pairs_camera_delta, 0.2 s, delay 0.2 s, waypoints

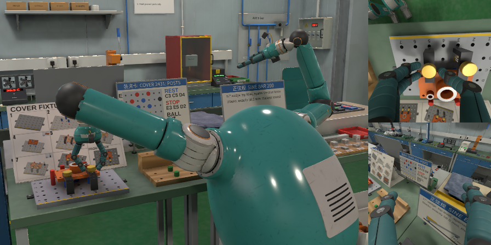R 266 -253 1700, -76 30 57, 49 -31 81, 126, tips 0 -75 146, 12 74 147, -12 74 147. L -319 149 1382, 3 97 25, -94 12 -32, 34, tips 0 26 145, 12 -25 146, -12 -25 146. Base. Camera 547, -1 -97 -23

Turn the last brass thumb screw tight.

R: position x=+1 y=+0 z=+0 | L: position x=+2 y=+0 z=-1 rotation rx=-0.4 ry=-28.7 rz=-6.7 grip=-1 thumb thumb_x=+0 thumb_y=+0 thumb_z=+0 index index_x=+0 index_y=+1 index_z=+0 middle middle_x=+0 middle_y=+0 middle_z=+0 | base forward=+0 left=+0 turn_left=+0.0
